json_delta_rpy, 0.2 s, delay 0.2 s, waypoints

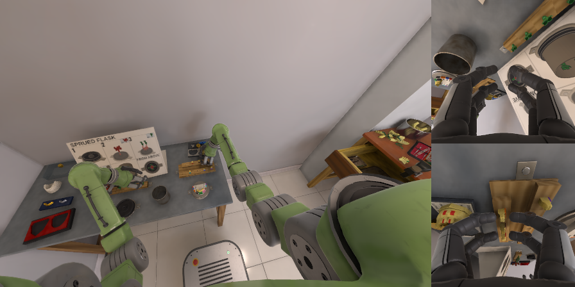R 602 -54 31, 0 42 -91, -100 2 1, 19, tips 19 -18 130, 18 18 131, -18 17 131, -18 -18 131. L 511 274 121, 32 -32 -89, 76 65 4, 19, tips 18 18 146, 18 -17 146, -18 -18 146, -18 18 146. Base. Camera 109 -17 783, 62 -15 -77, -23 -97 0

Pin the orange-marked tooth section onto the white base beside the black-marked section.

{"right": {"position": {"x": 0.1, "y": 0.1, "z": -2.3}, "rotation": {"roll": -0.1, "pitch": -0.3, "yaw": -0.1}, "thumb": {"thumb_x": 0.0, "thumb_y": 0.4, "thumb_z": -0.2}, "index": {"index_x": 0.0, "index_y": 0.3, "index_z": 0.1}, "middle": {"middle_x": 0.0, "middle_y": 0.1, "middle_z": -0.1}, "ring": {"ring_x": 0.0, "ring_y": 0.6, "ring_z": 0.0}}, "left": {"position": {"x": 0.0, "y": 0.1, "z": -0.2}, "thumb": {"thumb_x": 0.0, "thumb_y": -0.2, "thumb_z": 0.0}, "index": {"index_x": 0.0, "index_y": -0.3, "index_z": 0.1}, "middle": {"middle_x": 0.0, "middle_y": -0.3, "middle_z": 0.1}, "ring": {"ring_x": 0.0, "ring_y": 0.3, "ring_z": 0.1}}, "base": {"forward": 0.3, "left": -0.1, "turn_left": 0.0}}
